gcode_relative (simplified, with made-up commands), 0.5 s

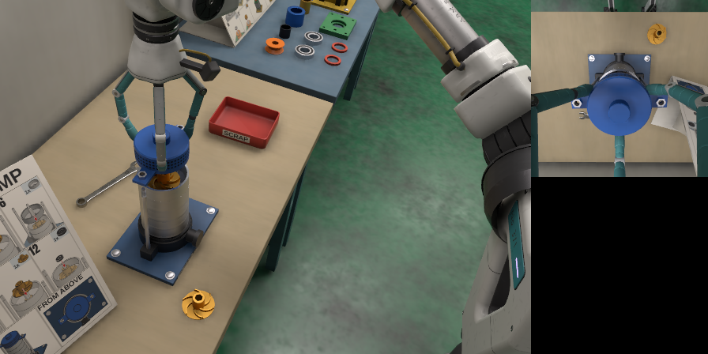R 602 -109 1023, 0 0 -100, 56 83 0, 83, tips 0 -48 199, 41 24 199, -41 24 199. Base. Camera 328 430 1573, 12 -69 -71, -95 -29 12

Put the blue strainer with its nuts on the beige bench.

G91 G1 X16.5 Y-79.5 Z5.2 A0.0 B0.0 C0.0 S67.6
